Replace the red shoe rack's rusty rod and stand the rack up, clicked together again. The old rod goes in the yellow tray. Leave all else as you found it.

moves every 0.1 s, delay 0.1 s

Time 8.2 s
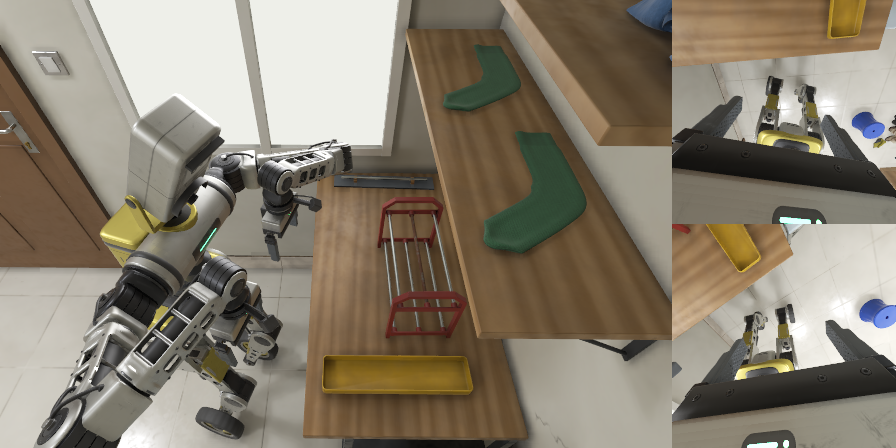C549 R452694336500600500469500405110e410653279 L467700404500600500469500405110e500678459

hold
hold
hold
R520507511499498496460 L517506516499498496460e493494531
R540515522499496492460 L533512532499496492460e485492561
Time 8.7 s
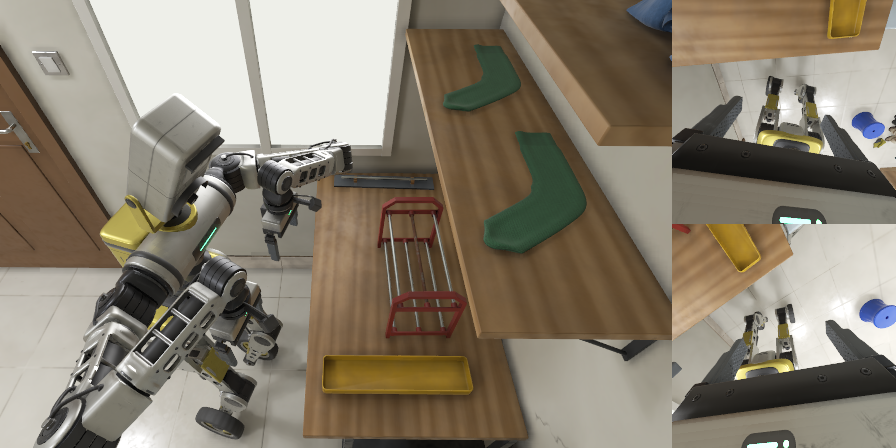C549 R453695336501600500469500405107e410653279 L467701404500600500469500405110e500678459

R549518529498495491464 L541515540498495491460e475489570
R549517528498495490500 L541514539498495490479e469492566
R548517526499495489500 L540513537498495490500e465496558
R549518526499495490500 L540513538499495490500e465504551
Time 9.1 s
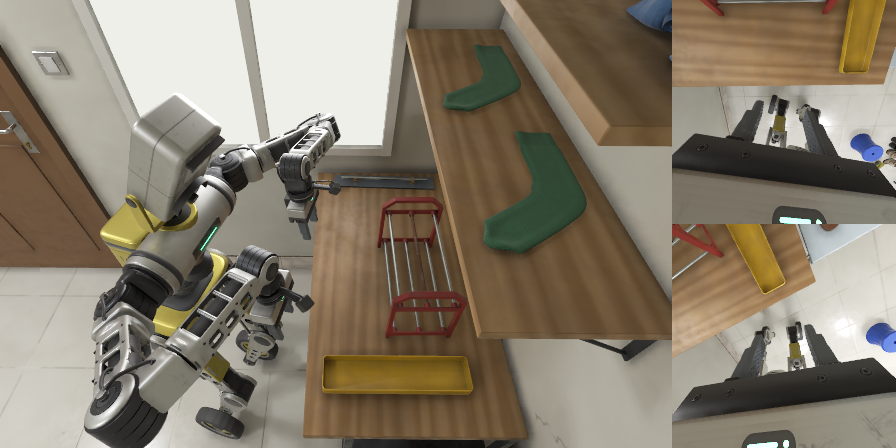C549 R473702347514599498476501403056e425650286 L485707420515599498476501403055e491674486

R550518527498494490500 L540513539499495490500
R549517527498494489500 L540514539499495490500
R548517527499495489500 L540514538498495490500
R549517527499495490500 L540513538498495490500
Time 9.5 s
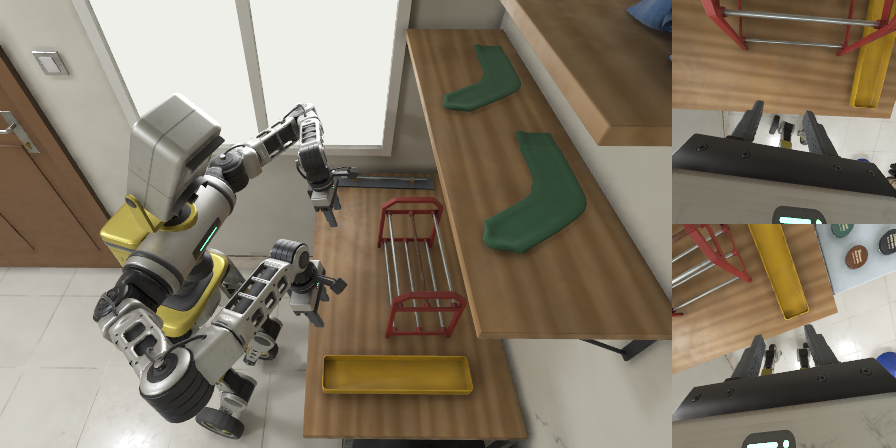C549 R494710358528596497484502401056e440652297 L502713437528596497484502401055e476678505

R549517527499495490500 L540513538499495490500
R549517527499495489500 L540513538499495490500
R549517527499495489500 L540513538498495490500
R549516528498494489500e521512534 L540513538498494490500
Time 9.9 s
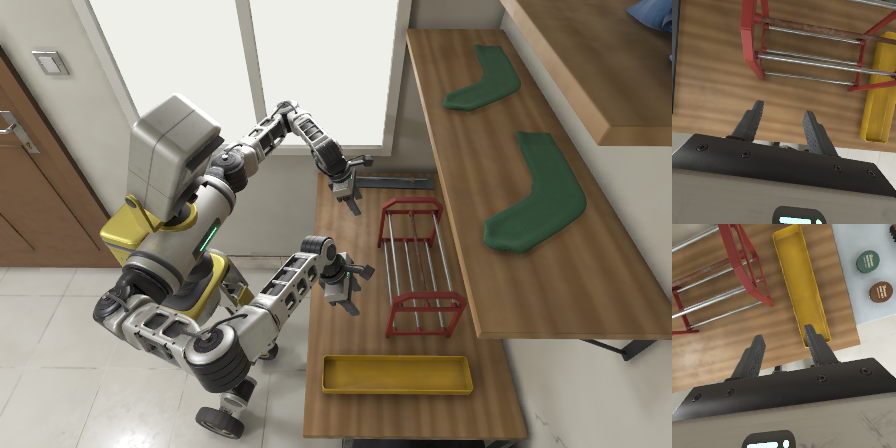C549 R515717370542591498491502400056e452657309 L519719453542591498491502400055e462682515

R549516528498495490500 L540513538499494490500
R545515525499495490500 L538512535499495491500
R529510516 L524508522499497494500
R511503506500499497500
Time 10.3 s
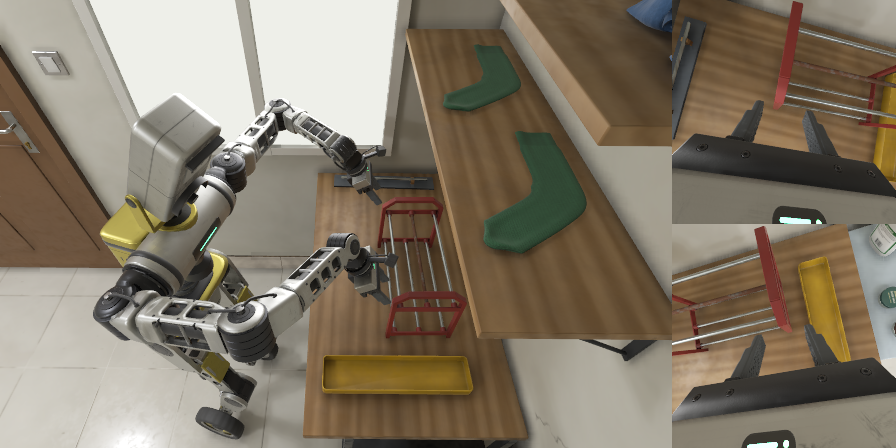C549 R534724380553585499499500400056e460663324 L535724469553585500499501400055e454683519

hold
L500499498
hold
hold
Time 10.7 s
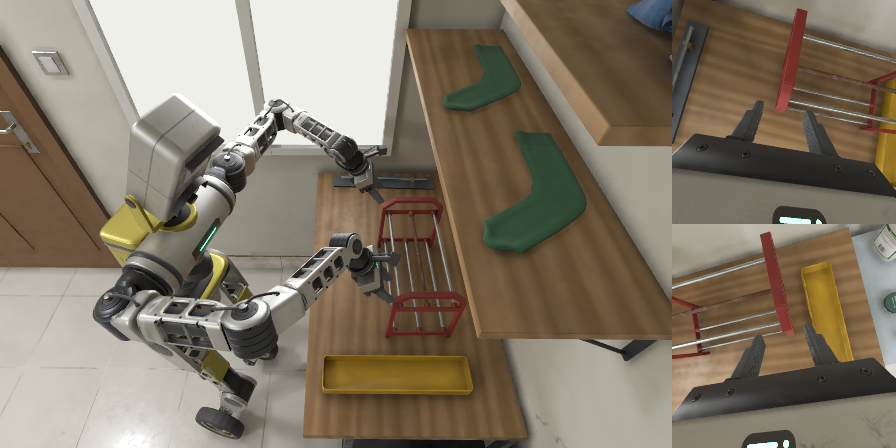C549 R535724381554584499499500400056e461664326 L536724469555584500499500400055e454683519

hold
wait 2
R512511499500499500500 L512513499
R524523499 L523526498
R529534500500499501500 L527535498
